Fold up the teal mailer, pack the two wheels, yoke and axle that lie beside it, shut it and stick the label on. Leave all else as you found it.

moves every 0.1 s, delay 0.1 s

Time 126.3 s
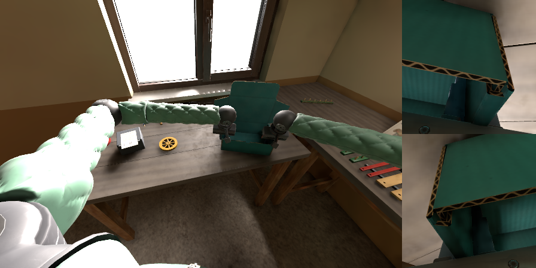C543 R591648393506594533401500516009e673575283 L531649402505595532401500516009e403587375 E517542

R498514499
R498514499
hold
hold
R498509499501500500521 L499505500503499500521
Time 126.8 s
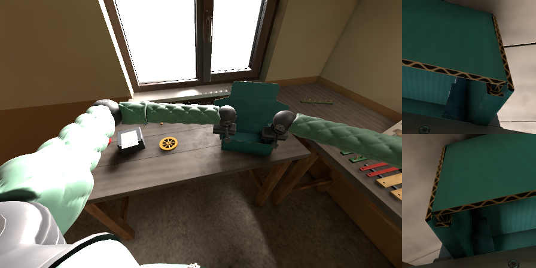C543 R592648393506594533401501516009e673576284 L531649403505595532401500516009e404587375 E517542

R498504499 L499500500
R498501499 L499497500
R498494499 L499493499
R498480498e500491502 L499479498e500492502
R498462496e502483502 L499462496e500483504
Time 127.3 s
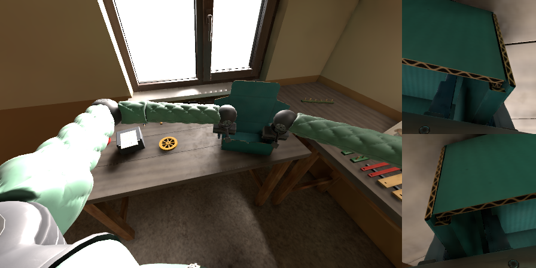C543 R591645391506594533401500516030e673574281 L531645401505594533401499515030e402585374 E517542

R499445493e504477500 L498446494e500476505
R501443491500498500500e505478496 L494443492500501500511e496475504
R509450491503489503500e514483479 L476450492497506501500
R516464490507479506504e521492462 L455467492495512503524
R523477489510472508500e524502450 L441485492494516504500
